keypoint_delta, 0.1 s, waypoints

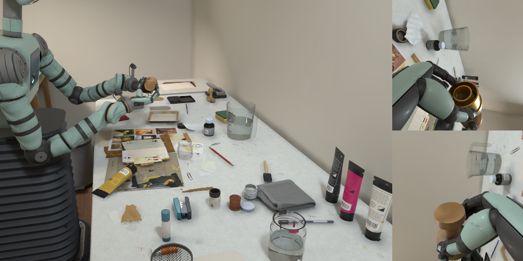R -181 350 1353, 28 -61 74, 92 40 -1, 40, tips 13 8 105, 20 61 106, 5 59 105. L -186 354 1395, 39 -45 -81, -79 -61 -4, 28, tips 14 -12 105, 13 -66 106, 5 -38 53. Base. Camera 575, 0 37 93, 100 0 0

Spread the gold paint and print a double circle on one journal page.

R500500500508503499493497500t500503500i500494500m500495500 L500500500513509500488490499t501478496i502523495m500500500 B499499500
